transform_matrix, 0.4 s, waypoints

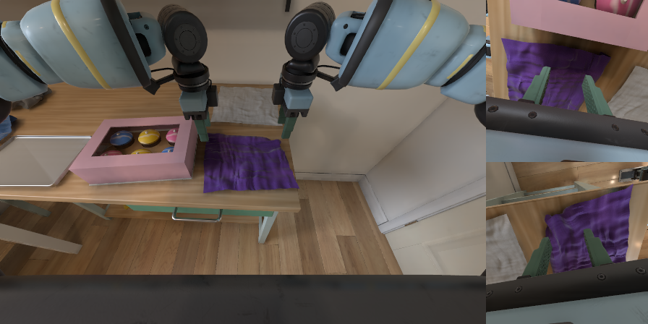R 553 -112 110, 1 1 -100, -100 -3 -1, 50. L 544 102 109, 0 -1 -100, 100 3 0, 50. Base. Head 0 52. Camera 204 0 401, 62 0 -79, 0 -100 0
right matrix: 0.034 -0.999 0.014 0.553 -0.999 -0.034 0.013 -0.112 -0.012 -0.015 -1.000 0.110; gripper: 0.050
left matrix: -0.035 0.999 -0.002 0.544 0.999 0.035 -0.006 0.102 -0.006 -0.002 -1.000 0.109; gripper: 0.050
base: 0.000 0.000 0.000
head: 0.000 0.908

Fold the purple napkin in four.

right matrix: 0.008 -1.000 0.007 0.502 -1.000 -0.008 0.013 -0.115 -0.013 -0.007 -1.000 0.065
left matrix: -0.020 1.000 0.000 0.495 1.000 0.020 -0.006 0.087 -0.006 0.000 -1.000 0.065
head: -0.001 0.908
